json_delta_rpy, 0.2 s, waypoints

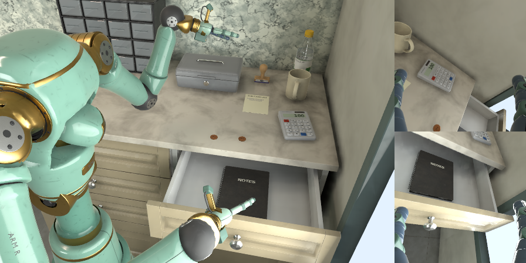R 404 -18 1009, 25 87 -43, 87 0 50, 83, tips 0 -50 96, 0 49 97. L 336 423 1205, 93 22 -31, 34 -84 42, 83, tips 0 50 96, 0 -49 97. Camera 431 -497 1562, -16 78 -60, 98 21 0

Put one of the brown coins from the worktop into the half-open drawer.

{"right": {"position": {"x": 0.0, "y": 0.0, "z": 0.2}, "thumb": {"thumb_x": 0.0, "thumb_y": 0.1, "thumb_z": 0.0}, "index": {"index_x": 0.0, "index_y": -0.4, "index_z": 0.1}}, "left": {"position": {"x": 1.9, "y": -2.1, "z": -8.1}, "rotation": {"roll": 0.3, "pitch": 1.1, "yaw": 0.5}, "grip": 0.89, "thumb": {"thumb_x": 0.0, "thumb_y": -9.0, "thumb_z": -1.0}, "index": {"index_x": 0.0, "index_y": 11.0, "index_z": -3.0}}}
